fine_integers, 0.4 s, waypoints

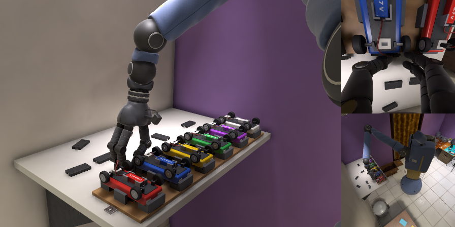R 443 -656 836, 13 16 -98, 64 74 21, 26, tips 0 -25 177, 15 24 178, -15 23 178. Base. Camera 356 109 1231, -4 -95 -31, -100 3 3
44279,-65561,83620,10664,28704,3072,2564,0,-2478,17654,1517,2358,17788,-1517,2314,17806,0,0,0

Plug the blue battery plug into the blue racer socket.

43629,-67101,83766,12943,27935,3034,2547,0,-2393,17694,1517,2371,17782,-1517,2326,17801,-2,-4,4
